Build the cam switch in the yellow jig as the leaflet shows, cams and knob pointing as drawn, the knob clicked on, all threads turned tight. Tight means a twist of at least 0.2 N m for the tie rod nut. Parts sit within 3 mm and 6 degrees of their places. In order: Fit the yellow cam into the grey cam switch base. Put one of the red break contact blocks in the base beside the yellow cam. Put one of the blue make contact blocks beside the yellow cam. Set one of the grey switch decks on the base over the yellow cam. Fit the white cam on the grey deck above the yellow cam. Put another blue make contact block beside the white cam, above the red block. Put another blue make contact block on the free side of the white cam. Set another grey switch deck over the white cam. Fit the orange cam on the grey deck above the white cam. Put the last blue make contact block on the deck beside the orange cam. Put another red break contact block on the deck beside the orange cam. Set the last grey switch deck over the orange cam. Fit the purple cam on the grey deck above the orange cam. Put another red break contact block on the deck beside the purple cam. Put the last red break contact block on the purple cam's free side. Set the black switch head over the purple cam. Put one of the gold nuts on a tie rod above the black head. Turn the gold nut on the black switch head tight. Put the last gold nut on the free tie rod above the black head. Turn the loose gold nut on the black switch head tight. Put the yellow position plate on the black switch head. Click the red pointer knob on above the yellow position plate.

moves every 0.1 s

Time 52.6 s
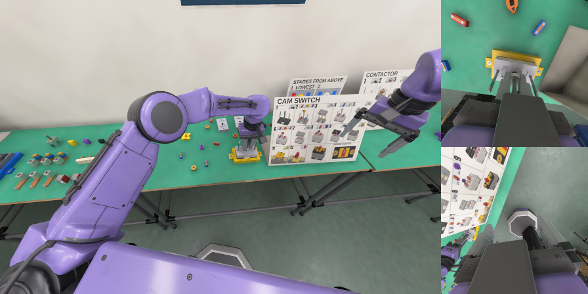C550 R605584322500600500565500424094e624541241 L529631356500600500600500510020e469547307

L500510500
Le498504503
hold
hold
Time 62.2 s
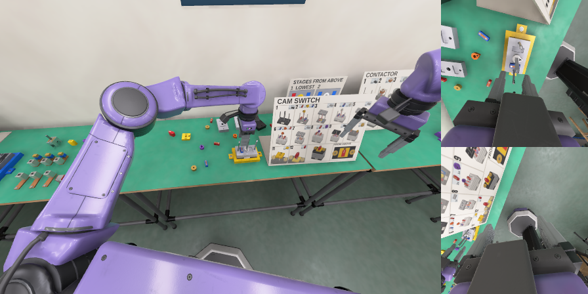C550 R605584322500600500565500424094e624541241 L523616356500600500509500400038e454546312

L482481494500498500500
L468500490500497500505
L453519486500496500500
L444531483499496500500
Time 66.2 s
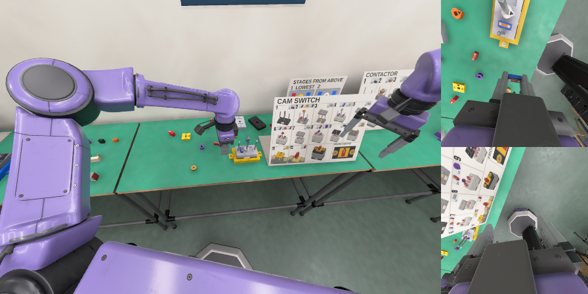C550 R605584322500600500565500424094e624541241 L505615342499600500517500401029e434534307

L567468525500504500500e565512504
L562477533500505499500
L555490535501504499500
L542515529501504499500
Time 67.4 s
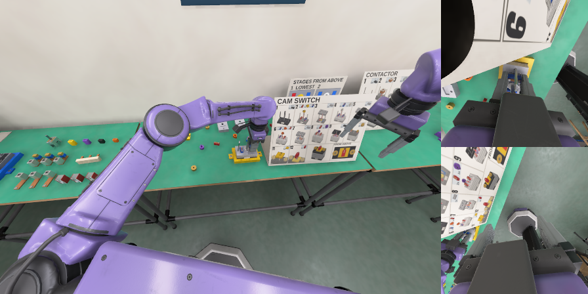C550 R605584322500600500565500424094e624541241 L535632357500600500510500400029e468557311

hold
hold
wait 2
L500501500
L499503500
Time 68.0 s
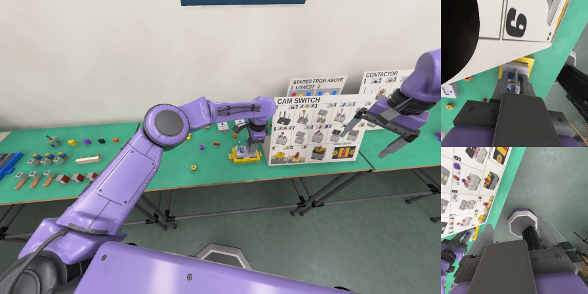C550 R605584322500600500565500424094e624541241 L535632357500600500510500400029e468557311

L499505500
L499505500
L500505500
L500505500
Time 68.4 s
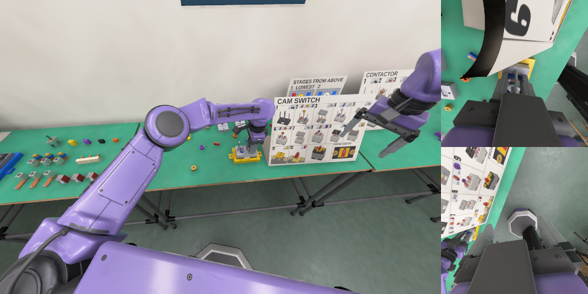C550 R605584322500600500565500424094e624541241 L535634357500600500510500400029e468558311

L500504500
hold
hold
L500501500500500500510
L500498500500500500509
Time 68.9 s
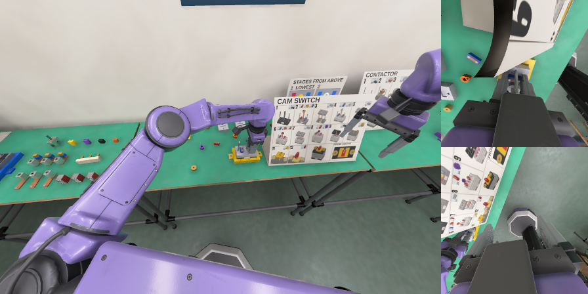C550 R605584322500600500565500424094e624541241 L535634357500600500510500400037e468559311

L500487500
L500472500
L500454500
L498444499e496476495
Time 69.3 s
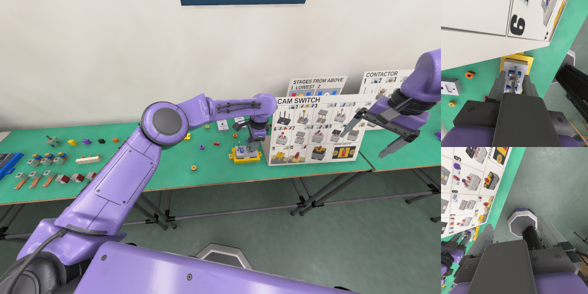C550 R605584322500600500565500424094e624541241 L535627357500600500509500400038e467555310

L492445498e490475497
L482456497
L461470494
L441482492
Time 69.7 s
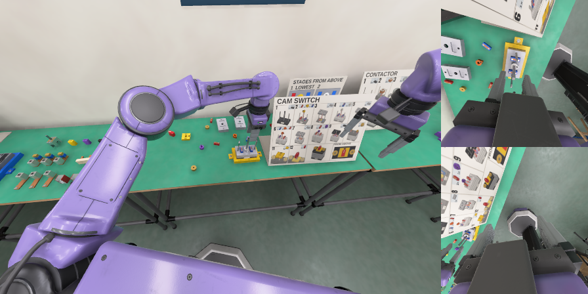C550 R605584322500600500565500424094e623541241 L531612357500600501510501400038e460545309

L425491490e425470499
L417496490e421479496
L415499493e422487492
L416500499e427494488
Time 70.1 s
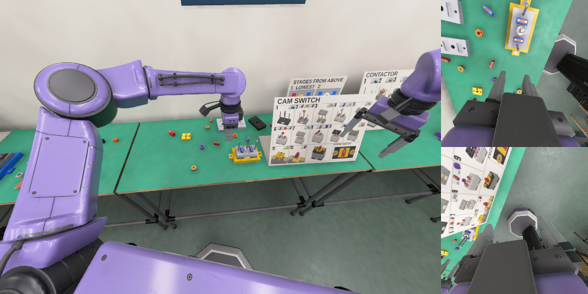C550 R605584322500600500565500424094e624541241 L503608354500600501510501400038e434536308

L417501505e433501486
L417501511e439506484
L417501518e445511484
L418501522e453514485
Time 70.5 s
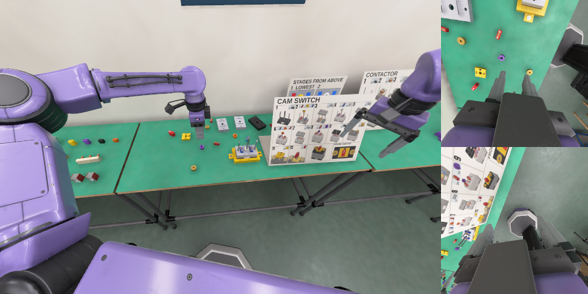C550 R605584322500600500565500424094e624541241 L479608356501600501510501400038e412537303

L423501524e460515486
L430501523e468514488
L445501519e477511491
L460502513
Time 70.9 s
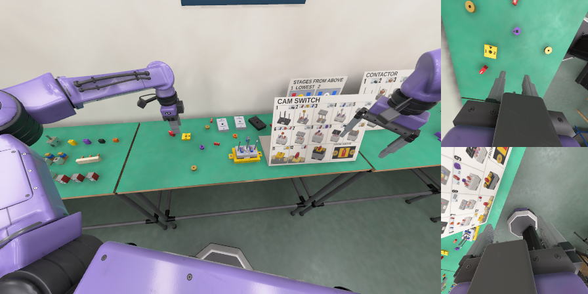C550 R605584322500600500565500424094e624541241 L454608364501600500509500400038e400542299

L478501507
hold
L497500501
hold
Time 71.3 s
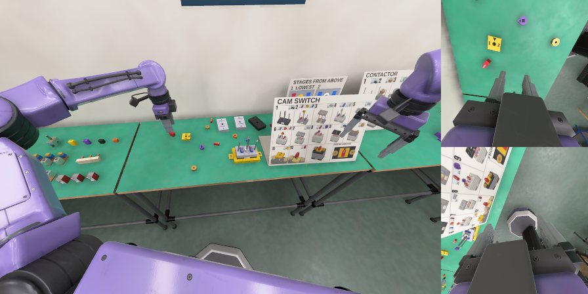C550 R605585322500600500565500424094e624541241 L446608366500600500510500400038e398543298

hold
hold
B504500495
B516500481
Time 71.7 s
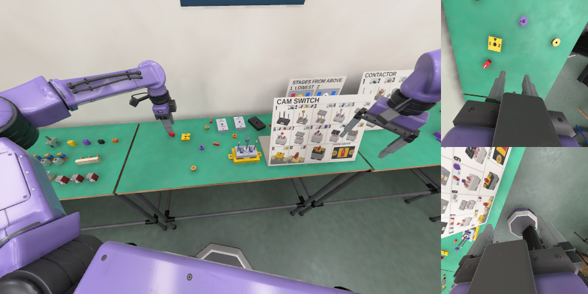C550 R606584322500600500565500424094e624541242 L446608367500600501510501400038e398544298

L502501501 B531499463
R503503504 L504502505 B542498449
B546498445
B542498451
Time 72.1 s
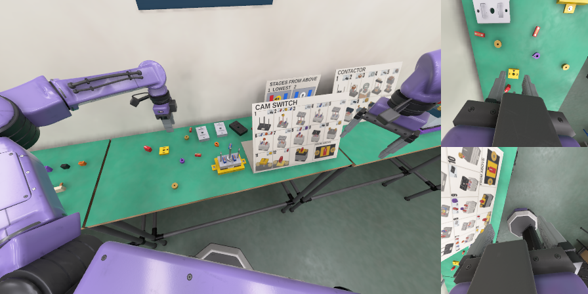C550 R605585321500600500565500424094e623541239 L446609366500600500510500400038e396543293

B530499465
B513500483
L496497494 B501500489
B498500476
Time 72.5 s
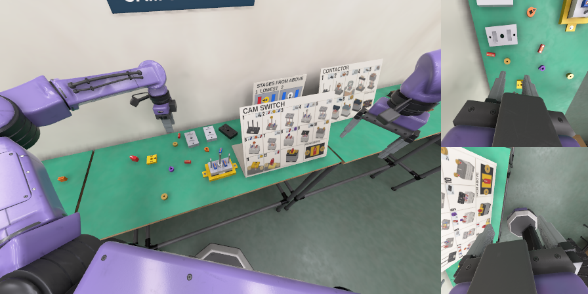C550 R606584322500600500565500424094e624541242 L446608367500600500510500400038e398543298

L499499498 B499500457
B500500442
R505503502 B500500435
L503500500 B501500433
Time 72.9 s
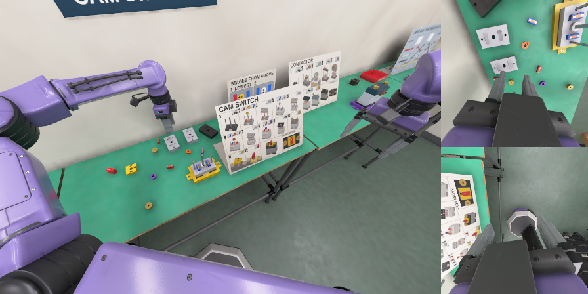C550 R605585321500600500565500424094e623541240 L446609366500600500510500400038e398543297

B500500439
B500500450
L498500500 B500500466
R499500502 B500500483
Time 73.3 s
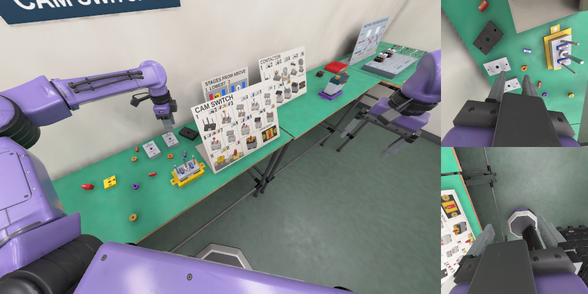C550 R606585322500600500565500424094e623541241 L446608367500600500510500400038e397543298

L498500501
R498500501 L497500499
R498499500
hold
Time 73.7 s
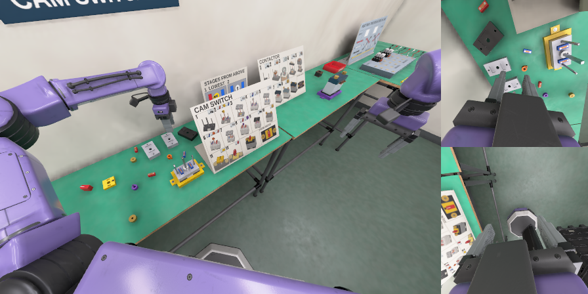C550 R606584322500600500565500424094e624541241 L446608366500600500510500400038e398543298

hold
hold
hold
hold
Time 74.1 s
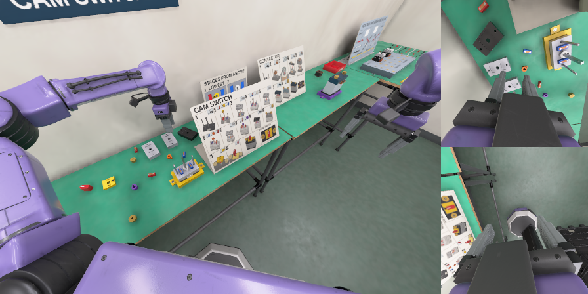C550 R605585322500600500565500424094e624541241 L446608366500600500510500400038e398543298

L497506503500494500531
L494513506500487500500
L491519509500474500500
L490520510500463500500
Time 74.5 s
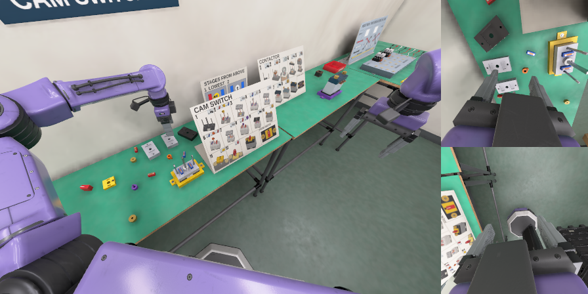C550 R605585322500600500565500424094e624541241 L444613368500600500528500404069e398544299

L489521510500453500500e506500505
L490521510500449500500e507500505
L490522510500447500500e508500506
L490522511500446500500e510499506
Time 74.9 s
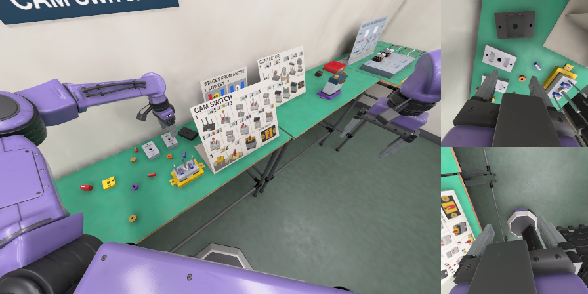C550 R605585322500600500565500424094e624541241 L441619371500600500572500431069e401544301

L489521511501446500500e511498506
L489521511501446500500e512499507
L490521510501446500500e512500507
L490521510500446500500
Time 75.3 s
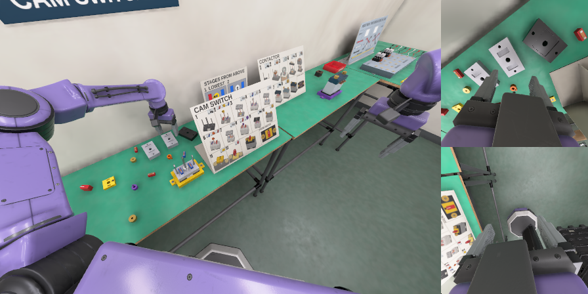C550 R605584322500600500565500424094e624541241 L437628376500600500600500497069e405543303

L490521510500448500500
L490521511500451500500
L490520510501461500500
L492517508501473500500
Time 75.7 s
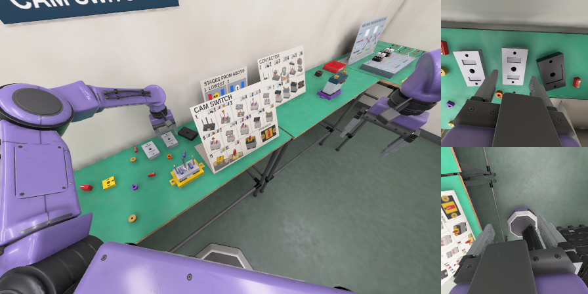C550 R605584322500600500565500424094e624541241 L433635379500600500587500549069e410544306

L494511505501486500500
hold
L499501501500498500500
hold
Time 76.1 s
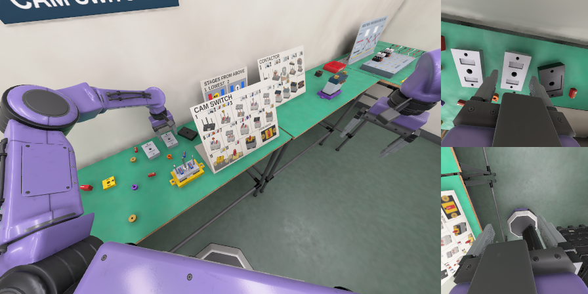C550 R605584322500600500565500424094e624541241 L432637380500600500582500557069e412545307

hold
hold
hold
L500508499e497506502
L500516499
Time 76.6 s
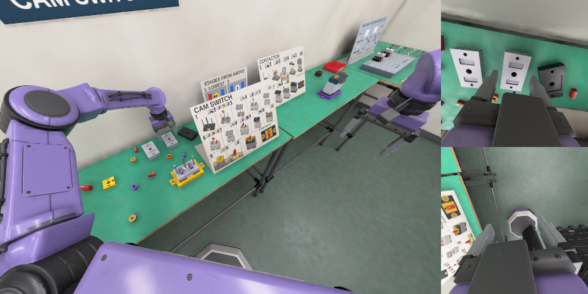C550 R605584322500600500565500424094e624541241 L432638380500600500582500557069e412546308

L499520500
L499518501
L500512500
hold
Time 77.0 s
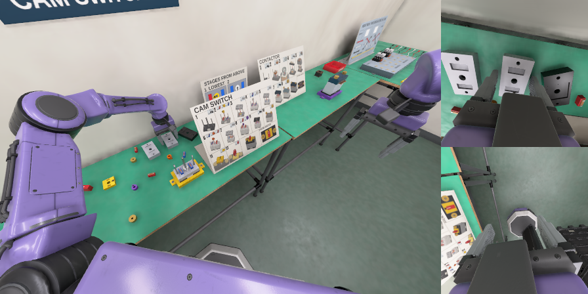C550 R605585322500600500565500424094e624541240 L432644380500600500582500557069e412549309

hold
hold
L500499500500500500460
L500500500500500500460
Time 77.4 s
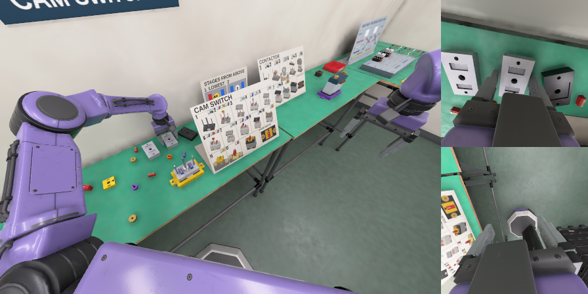C550 R605585322500600500565500424094e624541241 L432644380500600500582500557055e412549309

L500500500500500500460
L500500500500500500490
L500500500500500500490
L500500500500500500490
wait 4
L500489500
L501476499500501500500
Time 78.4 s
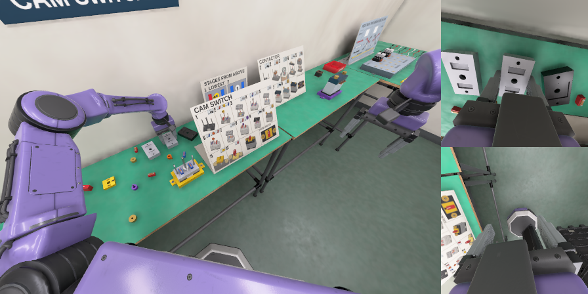C550 R605585322500600500565500424094e624541240 L432642380500600500582500557056e412549309

L505460492500506500500
L511451482500514500500e488472480
L519449468500528500500e481470474
L527453455499541500500e477473470
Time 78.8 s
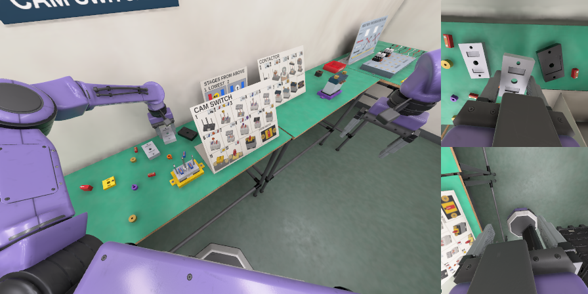C550 R605585322500600500565500424094e624541241 L436627373500600501592500539056e408540303

L533460446499550500500e476478469
L536466441499554500500e476484471
L538470439499556500500e478489473
L538473438499557500500e481493477
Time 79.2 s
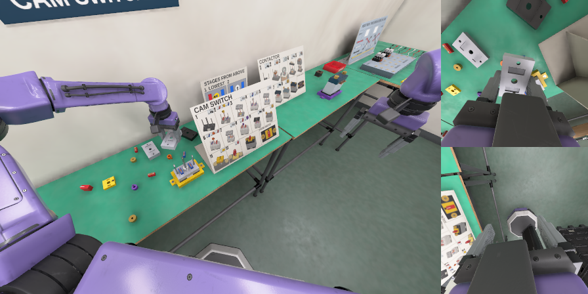C550 R605584322500600500565500424094e624541241 L449615354500600501597500477056e400533292

L537477439499556500500e484496482
L535481442499554500500e487499487
L529492452500545500500e492502493
L522503464500534500500e496504499
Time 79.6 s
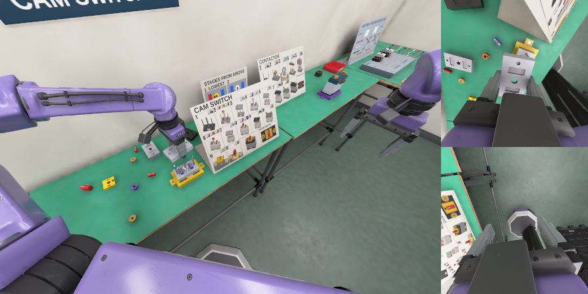C550 R605585322500600500565500424094e624541241 L460610335500600501568500426056e395532287

L513513479500520500500e499505503
L507517490499509500500e500506506
L502514497
hold
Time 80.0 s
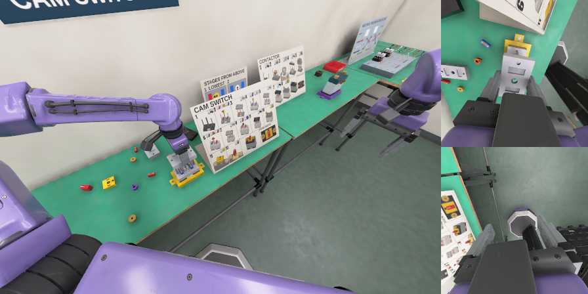C550 R605584322500600500565500424094e624541240 L462614331500600500558500419056e395534288

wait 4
L500500500
hold
hold
L500501500
